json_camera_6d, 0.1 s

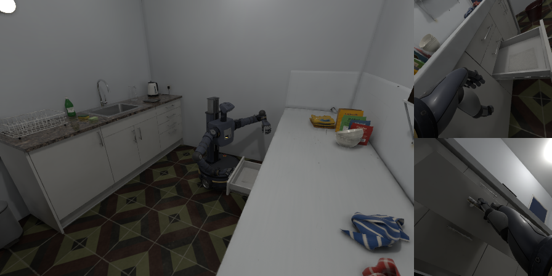R 263 381 1881, 82 53 -20, 36 -76 -54, 0, tips 65 96 80, 23 82 106, 5 84 111, -14 81 106, -24 37 55. L 621 -60 2006, 4 97 24, -16 -23 96, 60, tips 15 -9 124, 21 -84 125, 4 -85 125, -12 -85 122, -28 -87 110. Base. Camera 1525, -1 -91 -41
{"right": {"position": [0.263, 0.381, 1.881], "rotation": [0.440, -0.369, 0.819, 0.357, -0.765, -0.537], "gripper": 0.000, "thumb": [0.065, 0.096, 0.080], "index": [0.023, 0.082, 0.106], "middle": [0.005, 0.084, 0.111], "ring": [-0.014, 0.081, 0.106], "little": [-0.024, 0.037, 0.055]}, "left": {"position": [0.621, -0.060, 2.006], "rotation": [-0.986, 0.080, -0.147, -0.162, -0.233, 0.959], "gripper": 0.060, "thumb": [0.015, -0.009, 0.124], "index": [0.021, -0.084, 0.125], "middle": [0.004, -0.085, 0.125], "ring": [-0.012, -0.085, 0.122], "little": [-0.028, -0.087, 0.110]}, "base": [0.000, 0.000, 0.000]}

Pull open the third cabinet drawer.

{"right": {"position": [0.259, 0.381, 1.884], "rotation": [0.440, -0.370, 0.818, 0.352, -0.767, -0.536], "gripper": 0.000, "thumb": [0.064, 0.096, 0.080], "index": [0.023, 0.081, 0.105], "middle": [0.005, 0.085, 0.112], "ring": [-0.013, 0.079, 0.106], "little": [-0.024, 0.037, 0.055]}, "left": {"position": [0.620, -0.060, 2.006], "rotation": [-0.986, 0.080, -0.147, -0.162, -0.234, 0.959], "gripper": 0.060, "thumb": [0.015, -0.010, 0.124], "index": [0.021, -0.085, 0.125], "middle": [0.004, -0.085, 0.125], "ring": [-0.012, -0.085, 0.122], "little": [-0.028, -0.087, 0.110]}, "base": [0.000, 0.000, 0.000]}
